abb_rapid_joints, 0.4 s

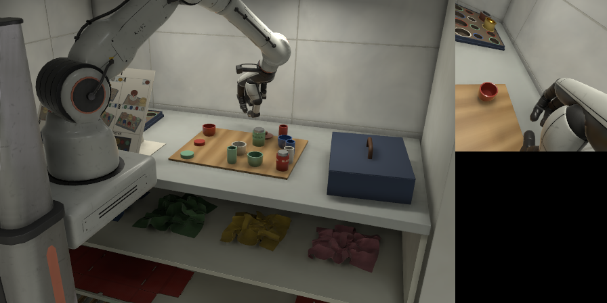R joints 21 50 75 35 57 -114, 758 -125 83, 3 2 -100, 71 70 4, 9, tips 24 45 155, 25 89 156, 9 62 105, -14 57 94, -31 56 85. Torso joints 572. Base. Camera -620 -633 580, 84 36 -40, 39 -92 0
MoveAbsJ [21.5,49.5,75.3,34.5,57.3,-113.6], vmax, fine, tool0;
g_MoveTo 9.3;
Set_thumb [24.1,44.8,154.5];
Set_index [25.0,88.8,156.3];
Set_middle [9.1,61.9,105.3];
Set_ring [-14.0,57.2,93.8];
Set_little [-30.6,55.8,84.8];
Set_torso [571.9];
Set_base [0.0,0.0,0.0];

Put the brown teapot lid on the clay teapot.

MoveAbsJ [26.3,56.3,67.4,31.1,62.0,-117.3], vmax, fine, tool0;
g_MoveTo 9.5;
Set_thumb [24.0,44.1,153.8];
Set_index [24.9,88.9,156.4];
Set_middle [8.2,62.1,105.1];
Set_ring [-14.0,57.2,93.9];
Set_little [-30.3,55.8,84.9];
Set_base [-0.2,0.2,0.0];
